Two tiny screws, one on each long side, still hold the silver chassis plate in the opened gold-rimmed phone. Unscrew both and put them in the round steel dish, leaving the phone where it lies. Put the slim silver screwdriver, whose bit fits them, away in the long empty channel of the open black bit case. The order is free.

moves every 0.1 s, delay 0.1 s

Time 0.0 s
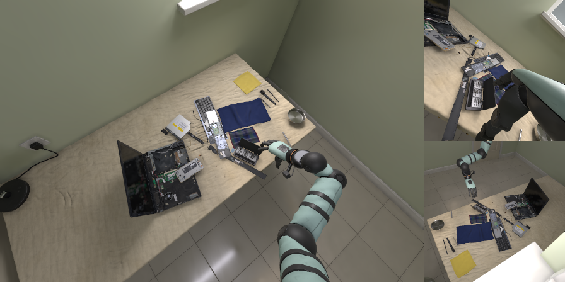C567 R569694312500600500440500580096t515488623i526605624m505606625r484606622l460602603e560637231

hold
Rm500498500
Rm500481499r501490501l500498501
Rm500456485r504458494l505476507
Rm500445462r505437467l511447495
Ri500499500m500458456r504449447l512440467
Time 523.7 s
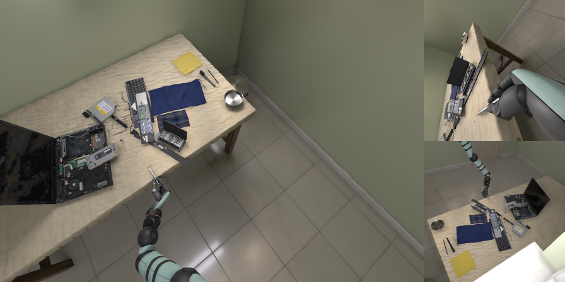C568 R435702280448507585572557540000t516539624i521553625m505553625r488543555l472540551e485636200

Rt500499500i500501500m500501500
hold
Rt500499500i500501500m500502500
Ri500501500m500502500
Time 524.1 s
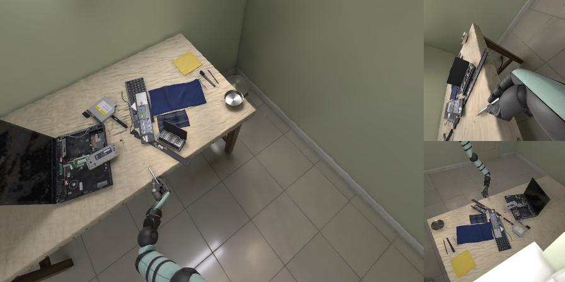C568 R435702280448507585572557540002t516537625i521555626m505554625r488543555l472540551e485636200

Rt500495500i501506500m500506500r500500501
Rt500491499i501512500m500510499r500498505l500499504
Rt500488499i501514499m500512499r500499505l501497505
Rt500493500i501508499m500508500r500499505l501498506
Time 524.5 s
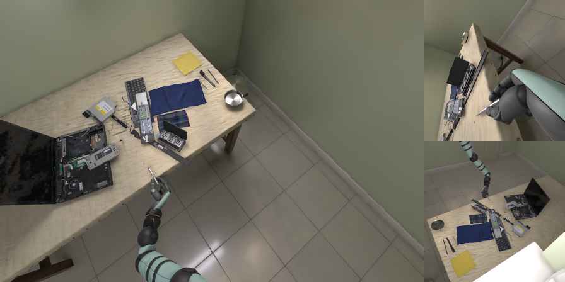C568 R435702280448507585572557540017t516531624i522563626m505562625r488542558l472539553e485636200

Rm500503501r500499505l500499505
Rr500499505
Rr500499504l500500502
Ri500499501l500500501
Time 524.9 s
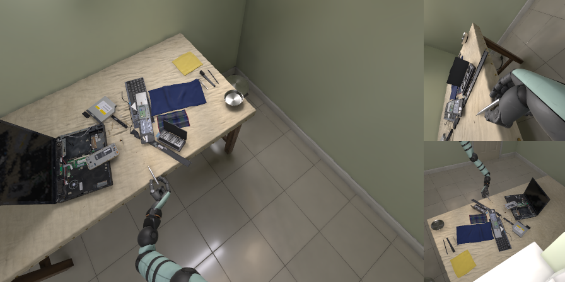C568 R435702280448507585572557540027t515526624i522568625m505567625r489541564l473538558e485636200

hold
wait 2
R502500496t500497500i500503500m500503500
R505500492i500504500m500504500
R509501489
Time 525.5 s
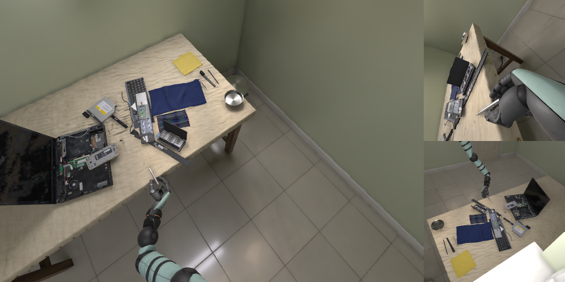C568 R435702279448507585572557540028t515525624i522568626m505568626r489540566l473538559e485637199

R511500487
R510499486
R510497486
R508488488
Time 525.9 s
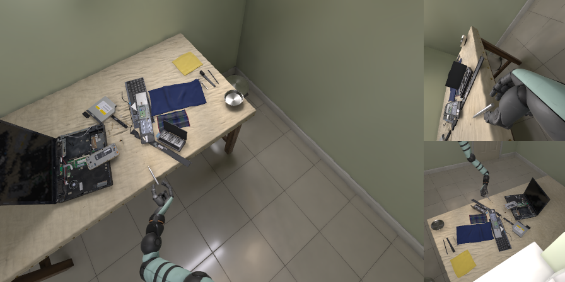C568 R439702274448507585572557540034t515523624i523571626m505571626r489540566l473538559e493640196

R508478490
R506475493
R503478496
R501487499
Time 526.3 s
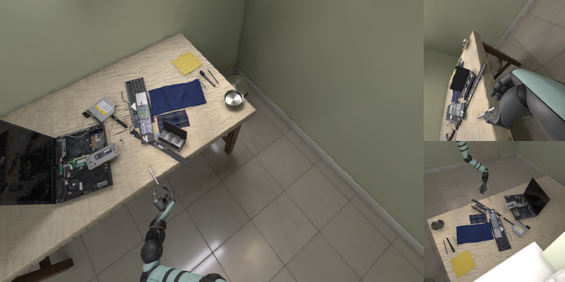C568 R442694269448508585572557539034t515523624i523571626m505571626r489540566l473538559e503644194

hold
hold
hold
hold
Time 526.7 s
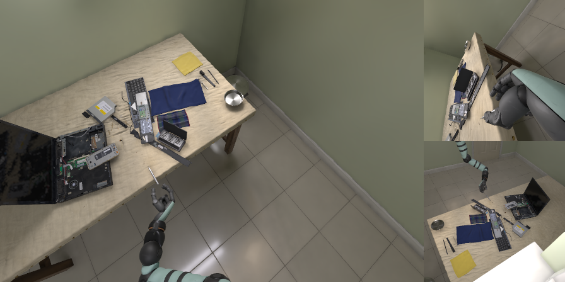C568 R443691269448507585572557540034t515523624i523571626m505571626r489540566l473538559e505645194

hold
R499500499
hold
R499500500
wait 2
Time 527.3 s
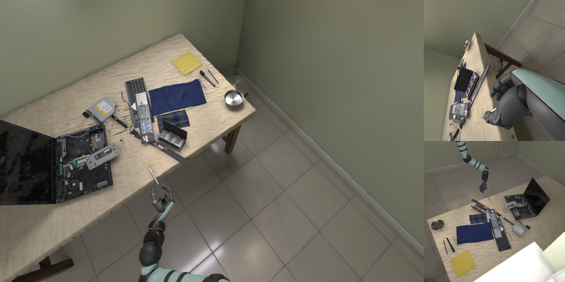C568 R442691269448507585572557540034t515523624i523571626m505571626r489540566l473538559e505645194

hold
Rt499499500i500502500
Rt499491501i501510501m500491495
Rt499479502i502522502m500480479
Rt500471500i502527500m500474460
Rt501475497i502523497m500482461
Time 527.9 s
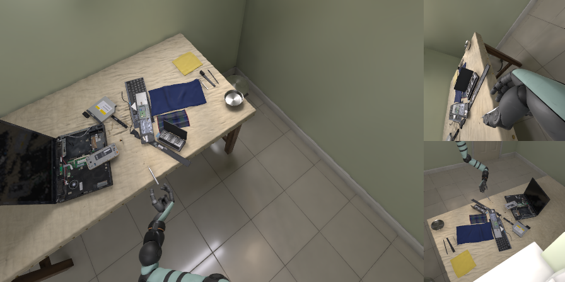C568 R442691269448507585572557540043t514514626i524582628m505561618r489540566l473538559e505645194

Rt501485497m500493475
Rm500500488
Rm500500493
Rm500500496
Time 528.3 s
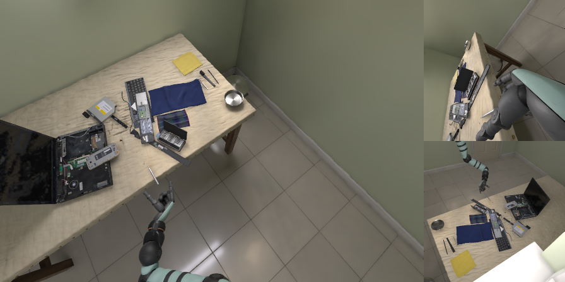C568 R442691269448507585572557540070t515489623i526605625m505543578r489540566l473538559e505645194

R499498499499497499500t500507501i500497501
R498495498496491496500t500511501i499493501
R497492497493484493500t500513501i499490501
R495490496492479491500t500511497i499490500
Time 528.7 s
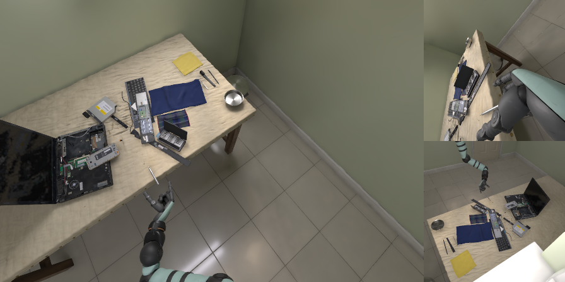C568 R442690268443511581571556542063t515495624i526601626m505543574r489540566l473538559e510646194

R493488495492476490500t500511492i499490498
R492488495492474490500t500510488i499490493
R492490496494473490500t500510487i499490489
R492492496496471490500t500510491i500491486
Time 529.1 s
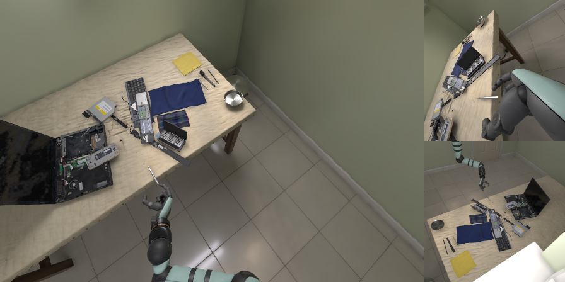C568 R438686265422530555561553559040t515510617i524587623m505543574r489540566l473538559e528648195

R492494496498471491500t500510495i499491490
R492496496500472492500t500510498i499491495
R491496496501472492500t500510500i499490499
R491496496503473493500t500510500i499489500
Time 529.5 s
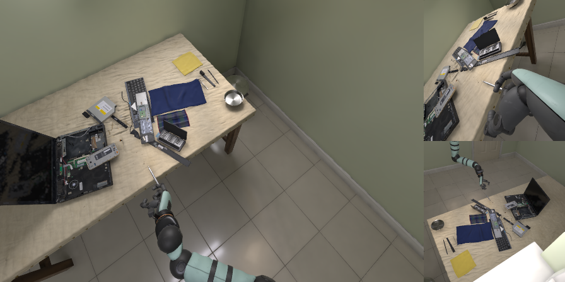C568 R434684262412544517539547579022t515522608i523574610m505543574r489540566l473538559e539648192

R492497496504473494500t500506500i499489500
R491497496505473494500i500495500
R490496497506472494500
R489497496508471494500t500495500i500497499m500500499r500500499
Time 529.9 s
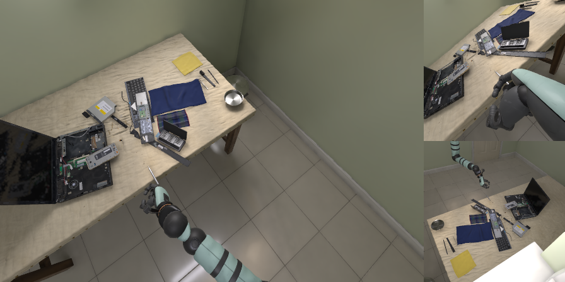C568 R430682259417553485508539592006t516531608i522562610m505543574r489540566l473538559e537648189

R489497496509472494500i500499500m500500499r500500501
R489497495510472495500t500500501i500498500m500500501
R489496496511472495500t500501500m500500501r500500501
R489496495512472495500t500504499i500497499m500500499r500500499l500500499
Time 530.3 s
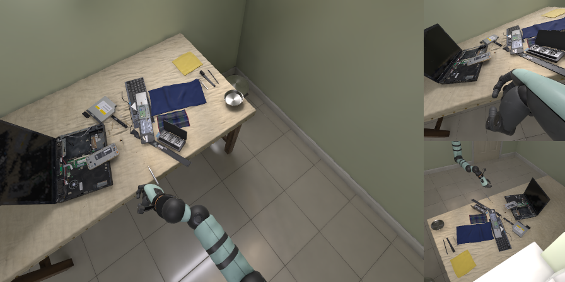C568 R426681255434564461471526592009t516528608i522560609m505543574r489540566l473538559e529648197

R488496495513472496500t500502499i500500501m500500499r500499500l500500501
R488497494514473496500i500499500
R488496494514473496500t500503499i500498499m500500499r500500499l500500499
R489496493515474496500t500502501i500501500m500500501r500501500l500499500
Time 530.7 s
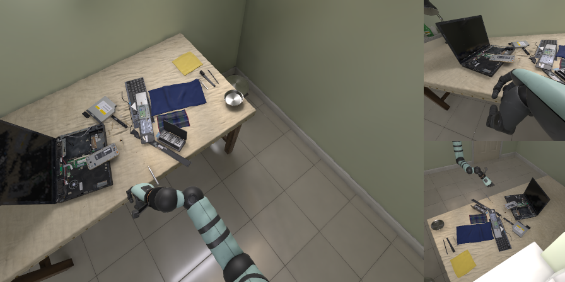C568 R422680253457578454437511577006t516531608i522559610m505543574r489540566l473538560e521647208

R489496493516474497500l500499500
R489497491516474497500t500500501r500500501l500500501
R489497493516475497500
R490499492517475496500
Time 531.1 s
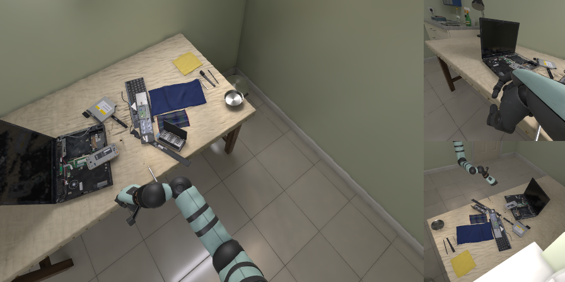C568 R419679249479590462412499547004t516533609i522560610m505543574r489540566l473537560e513644217

R491501491517475496500
R490502491517476497500
R491502491518476497500
R493502492516480497500
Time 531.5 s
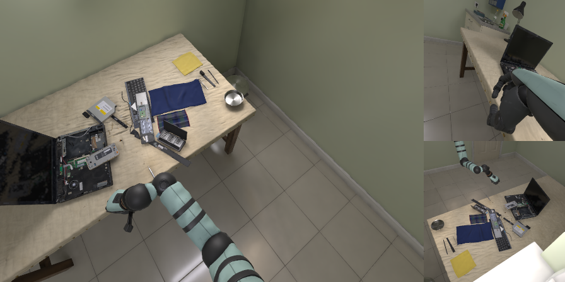C568 R415679246495598482401496510004t516533609i522560610m505543574r489540566l473538560e506641221

R494502494511485498500
R497501497506491499500
hold
hold
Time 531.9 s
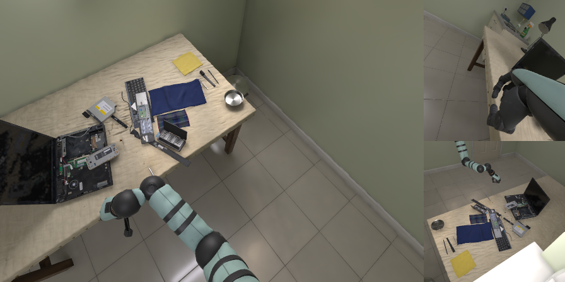C568 R413680245500600500401500486004t516533609i522560610m505543574r489540566l473538560e502640222

R500501499500500500500
hold
B502500500
B508500500
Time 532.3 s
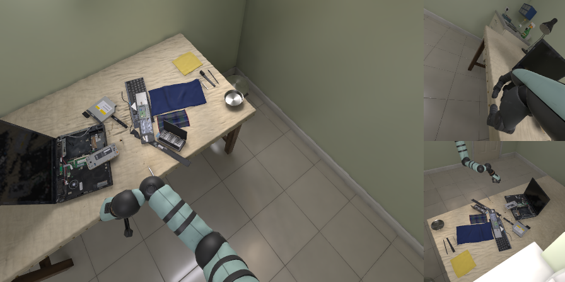C568 R413680244500600500401500485004t516533609i522560610m505543574r489540566l473538560e502640221

B519500500
B530500500
B540500500
B548500500
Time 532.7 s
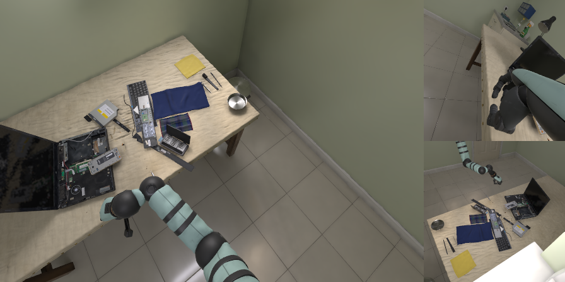C568 R411681248500600500401500486004t516533609i522560610m505543574r489540566l473538560e502641222

B555500500
B560500501
B564500501
B566500500
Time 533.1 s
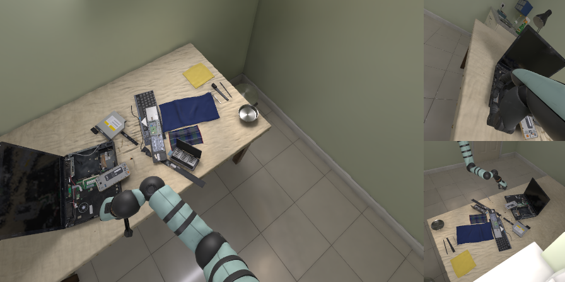C567 R407681251500600500401500486004t516533609i522560610m505543574r489540566l473538560e498641224

B565500500
B563500500
B559500500
B553500500
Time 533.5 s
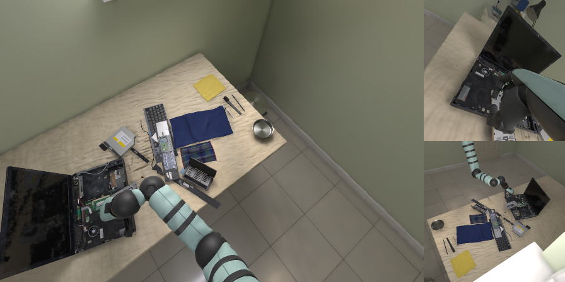C568 R406680249500600500401500486004t516533609i522560610m505543574r489540566l473538560e497639223

B545500501
B536500501
B527499500
B516499500
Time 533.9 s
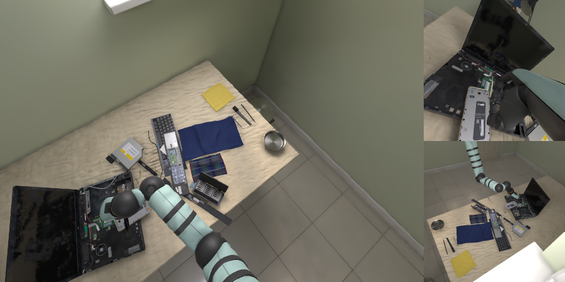C567 R410678253500600500401500489004t516533609i522560610m505543574r489540566l473538560e499638226

B506500500
hold
hold
hold
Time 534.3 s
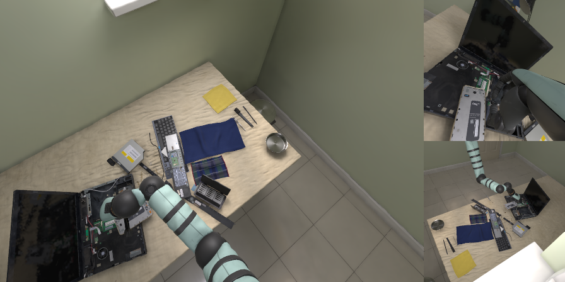C568 R410680250500600500401500485004t516533609i522560610m505543574r489540566l473538560e499639228

hold
R497503499500496500500
R494506498500492500500
R490509498500489500500
R488512497500486500500
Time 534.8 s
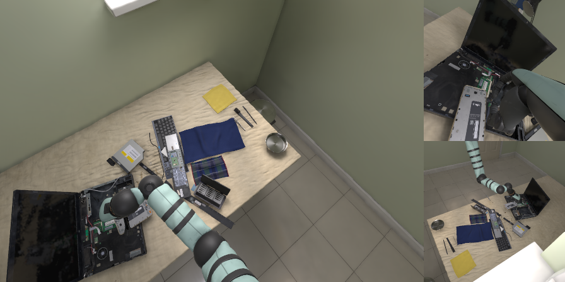C568 R409681250500600500402500480004t516533609i522560610m505543574r489540566l473538560e498638229

R487513497500484500500
R487512498500484500500
R488512498500485500500
R489513497500486500500
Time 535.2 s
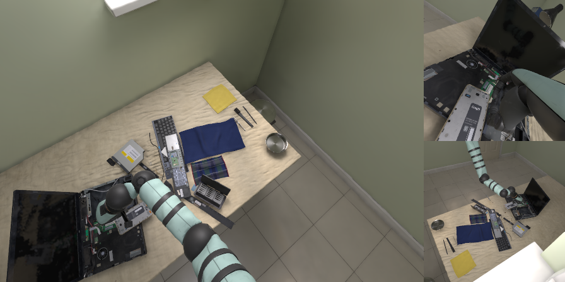C568 R403687249500600500409500458004t516533609i522560610m505543574r489540566l473538560e490633234

R492513497500488500500
R494512499500491500500
R497510499500493501500
R499508499500495501500
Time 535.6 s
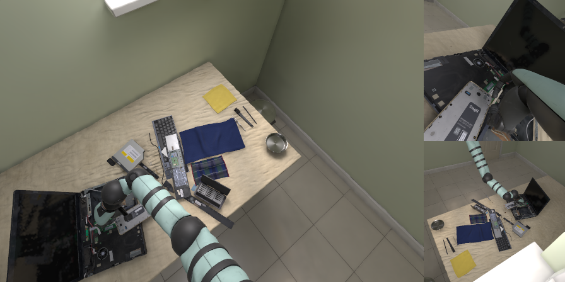C567 R400692248501600500419501442004t516533609i522560610m505543574r489540566l473538560e483627238

hold
R500501500
hold
hold
hold
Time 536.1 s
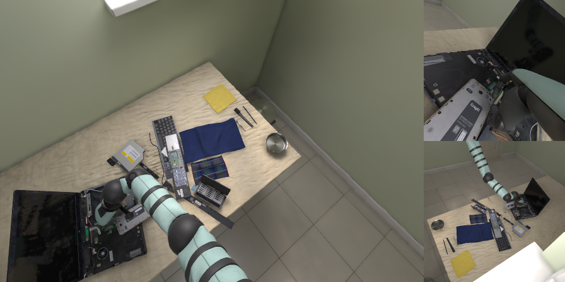C567 R399694248500600500421500438004t516533609i522560610m505543574r489540566l473538560e482626239

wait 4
R500502500502501501500
R501502500504503502500
R501502500506504504500
R500503500507505505500
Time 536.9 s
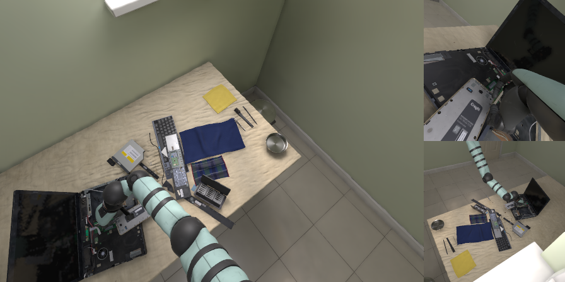C567 R400695248498600503420501440004t516533609i522560610m505543574r489540566l473538560e485629237

R500503499507505505500
R501503499506505505500
R500502501504503503500
R500502500
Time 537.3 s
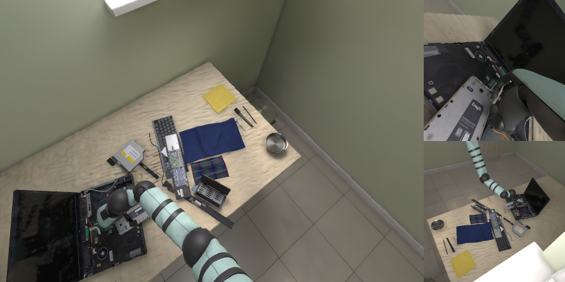C568 R399696248492599513416500446004t516533609i522560610m505543574r489540566l473538560e492636229

hold
hold
hold
hold
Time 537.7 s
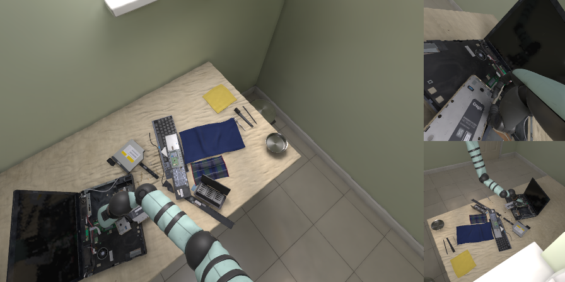C568 R399696248491599515415500447004t516533609i522560610m505543574r489540566l473538560e493636228

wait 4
R500501500
R500502500
R501502500
R501502500
hold
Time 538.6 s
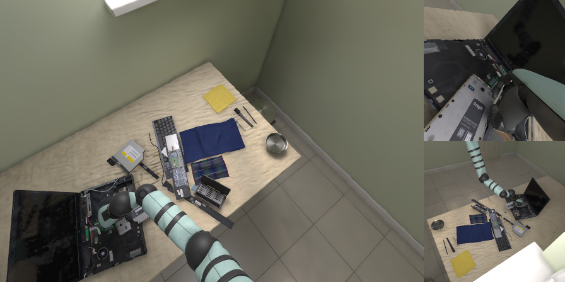C567 R399697248491599515415500447004t516533609i522560610m505543574r489540566l473538560e493637228

hold
R500501500
hold
hold
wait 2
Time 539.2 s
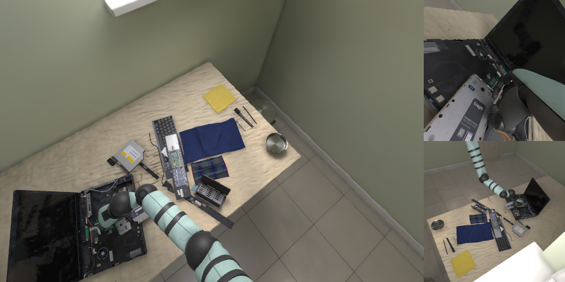C567 R399697248491599515415500447004t516533608i522560609m505543574r489540566l473538560e493637228

hold
Rt500504500i500497500
R500502500t500505500i500495500
Rt500505500
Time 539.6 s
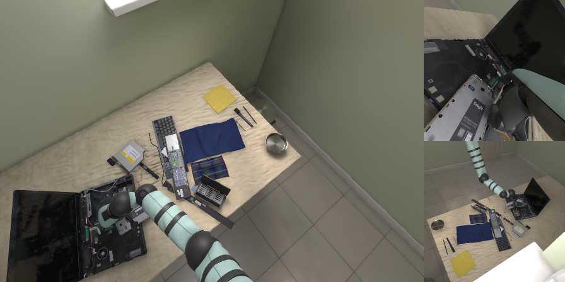C567 R399697248491599515415500447002t516534608i522558609m505543574r489540566l473538560e493637228

Rt500503500i500496500
Rt500502500i500496500
Rt500502500i500496500
Rt500503500i500496500
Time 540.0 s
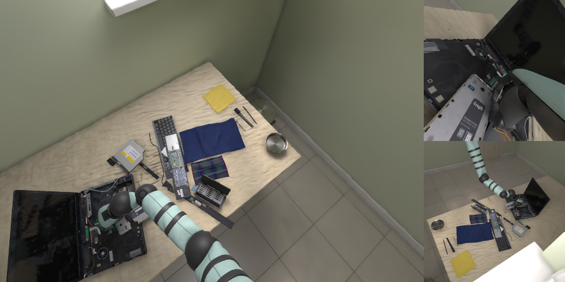C567 R399697248491599515415500447000t516538608i521553609m505543574r489540566l473538560e493637228

Rt500503501i500500501
Rt500504500
Rt500501499i500498499m500500499r500500499l500500499
Rt501502498i500495497m500500497r500500497l500500497
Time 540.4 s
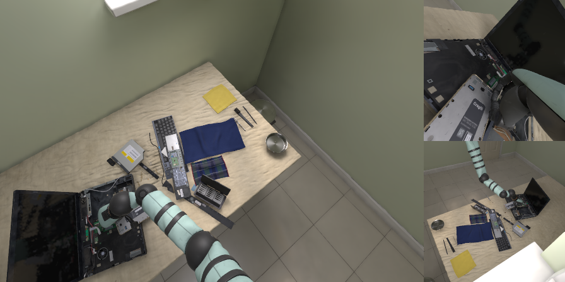C567 R399697248491599515415500447000t515541609i521552610m505543574r489540566l473538560e493637228

hold
Rt501503498i500496498m500500497r500500497l500500497
Rm500500497r500500497l500500498
hold
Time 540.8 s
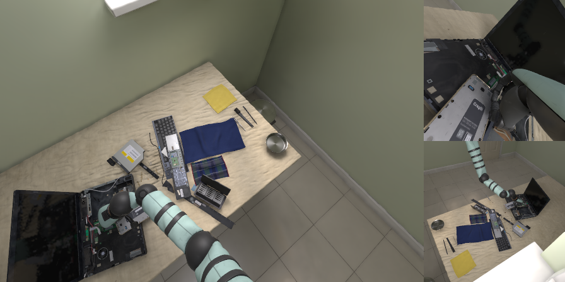C567 R399697248491599515415500447000t515539608i521551609m505544571r489540563l473538556e493637228

Rm500500497r500500497l500500498
hold
Rm500500497r500501497l500501498
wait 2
Rm500501498r500501499l500501499
R501500500
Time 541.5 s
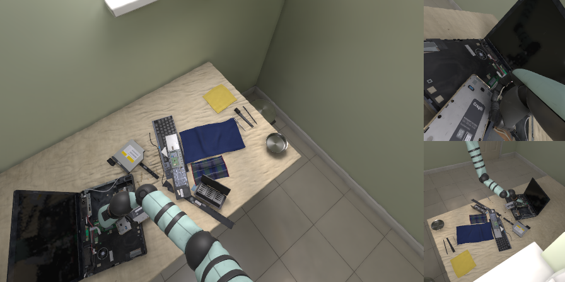C567 R399697248491599515415500447000t515539608i521551609m505544566r488541558l473538553e493636228

hold
hold
R500500500
R500499500
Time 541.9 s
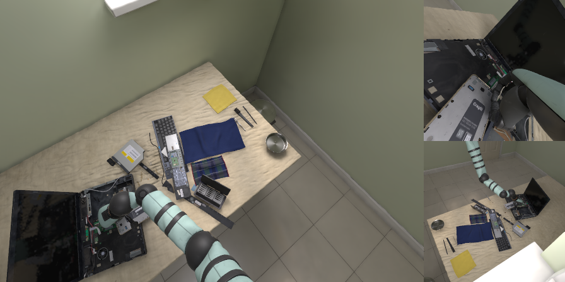C567 R399697248491599515415500447000t516539608i521551609m505545564r488542557l472539553e493636228

hold
R500499501
Rt500502499i500497499m500500501
Ri500498499m500499502r500500501l500500501
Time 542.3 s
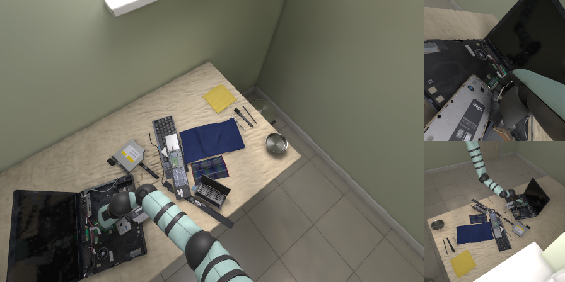C567 R399697248491599515415500447000t516539608i521551609m505545564r488542557l472539552e493636228

Rr500499502
Rm500500502l500500502
Rr500499502
Rr500500501l500499501
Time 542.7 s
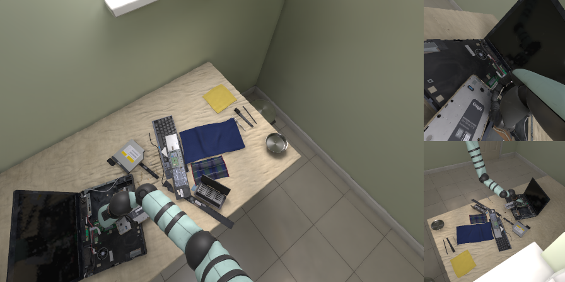C567 R399697248491599515415500447000t515539608i521551609m505544566r488541559l472539554e493636228

Rm500500501
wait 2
R500499500
hold
R500499500
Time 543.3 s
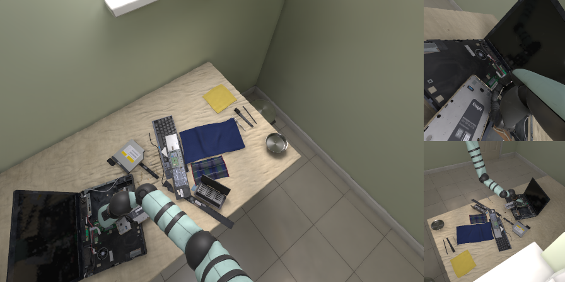C567 R399697248491599515415500447000t515539608i521551609m505544568r488541560l473538555e493636228

hold
R500499500
hold
R500498500
hold
